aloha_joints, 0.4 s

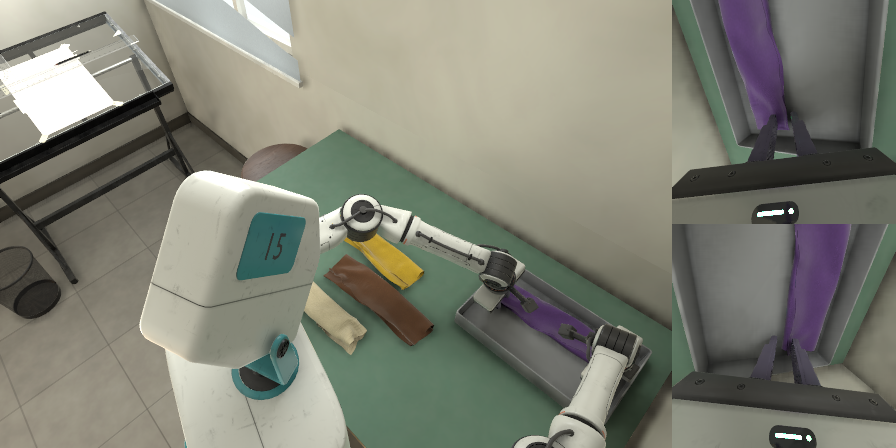R joints 91 14 -111 38 -85 58 -77, 738 -205 29, 40 -2 -92, 89 26 38, 26. L joints 95 3 -112 55 85 -68 -18, 659 58 29, 36 11 -92, -89 -26 -38, 26. Torso joints 274. Base. Camera 92 -300 1025, 24 61 -76, 89 -44 -7
[1.657, 0.047, -1.951, 0.960, 1.479, -1.181, -0.306, 0.20, 1.596, 0.237, -1.930, 0.671, -1.485, 1.013, -1.349, 0.20, 0.274, 0.000, 0.000, 0.000]

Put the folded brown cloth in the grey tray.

[1.655, 0.052, -1.918, 0.952, 1.527, -1.225, -0.341, 0.20, 1.610, 0.245, -1.930, 0.688, -1.471, 1.076, -1.359, 0.20, 0.274, 0.000, 0.000, 0.000]
